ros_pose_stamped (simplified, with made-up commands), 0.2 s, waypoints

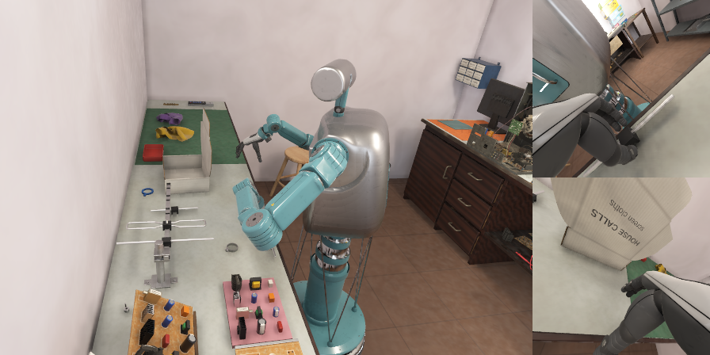R 492 -282 102, 0 0 -100, 100 0 0, 96, tips 15 -12 123, 21 106 124, 4 106 125. L 246 194 30, -1 0 -100, 89 45 0, 38, tips 15 -21 124, 21 -73 126, 4 -74 126. Base. Camera 22 1313 886, 20 -86 -47, -96 -27 9
right_pose: {position: {x: 0.4918, y: -0.2820, z: 0.1025}, orientation: {x: 0.707, y: 0.707, z: 0.001, w: 0.000}}
right_gripper: {position: 0.0960}
right_thumb: {thumb_x: 0.0150, thumb_y: -0.0120, thumb_z: 0.1231}
right_index: {index_x: 0.0212, index_y: 0.1056, index_z: 0.1243}
right_middle: {middle_x: 0.0040, middle_y: 0.1063, middle_z: 0.1253}
left_pose: {position: {x: 0.2462, y: 0.1945, z: 0.0301}, orientation: {x: -0.524, y: -0.851, z: 0.000, w: 0.004}}
left_gripper: {position: 0.0376}
left_thumb: {thumb_x: 0.0150, thumb_y: -0.0206, thumb_z: 0.1240}
left_index: {index_x: 0.0213, index_y: -0.0729, index_z: 0.1257}
left_middle: {middle_x: 0.0042, middle_y: -0.0735, middle_z: 0.1255}
base: {forward: 0.0000, left: 0.0000, turn_left: 0.000}

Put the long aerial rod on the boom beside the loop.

left_pose: {position: {x: 0.2462, y: 0.1945, z: 0.0281}, orientation: {x: -0.525, y: -0.851, z: 0.000, w: 0.003}}
left_gripper: {position: 0.0378}
left_thumb: {thumb_x: 0.0149, thumb_y: -0.0206, thumb_z: 0.1239}
left_middle: {middle_x: 0.0043, middle_y: -0.0736, middle_z: 0.1255}
base: {forward: 0.0001, left: 0.0000, turn_left: 0.000}
